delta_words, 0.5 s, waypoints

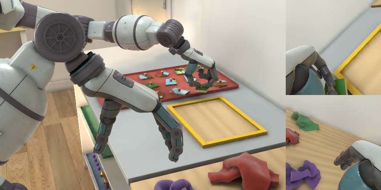R -30 391 636, 0 100 0, 99 0 -12, 119, tips 21 -14 152, 30 130 154, 6 130 155. L 208 605 1409, 3 100 1, -100 3 1, 0, tips 24 -42 133, 28 -69 135, 9 -56 79. Base. Camera 654, -2 41 91, 100 4 0

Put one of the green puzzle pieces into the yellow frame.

R right 0 L left 3 up 1 near 50 tipnear 1 cw 22t502490496i501509495m500500500
